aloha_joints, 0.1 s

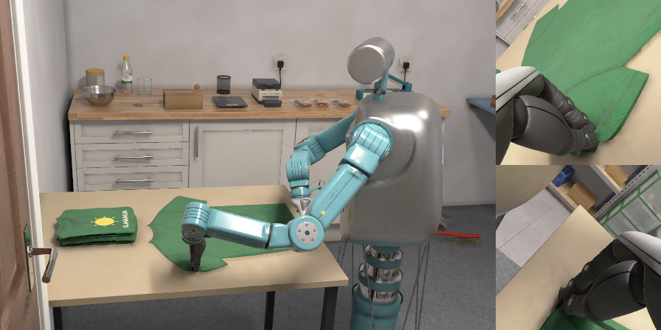R joints 62 -5 -89 97 67 -63 -23, 228 176 16, 0 0 -100, -49 87 0, 0, tips 13 39 125, 22 47 125, 7 51 126. L joints 33 40 7 71 69 -93 -73, 494 437 17, 0 0 -100, -50 87 0, 0, tips 15 -38 126, 21 -50 126, 8 -50 125. Torso joints 272. Base. Camera -44 1758 856, 27 -90 -35, -95 -31 5
[0.582, 0.695, 0.117, 1.233, 1.205, -1.625, -1.271, 0.00, 0.015, -0.038, 0.126, 0.021, -0.050, 0.126, 0.008, -0.050, 0.125, 1.078, -0.085, -1.556, 1.687, 1.176, -1.098, -0.402, 0.00, 0.013, 0.039, 0.125, 0.022, 0.047, 0.125, 0.007, 0.051, 0.126, 0.272, 0.000, 0.000, 0.000]

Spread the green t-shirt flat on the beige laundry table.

[0.585, 0.694, 0.115, 1.230, 1.206, -1.627, -1.270, 0.00, 0.020, -0.077, 0.107, 0.018, -0.026, 0.113, 0.005, -0.038, 0.119, 1.079, -0.085, -1.556, 1.685, 1.178, -1.099, -0.404, 0.00, 0.019, 0.076, 0.106, 0.018, 0.026, 0.113, 0.005, 0.039, 0.118, 0.272, 0.000, 0.000, 0.000]
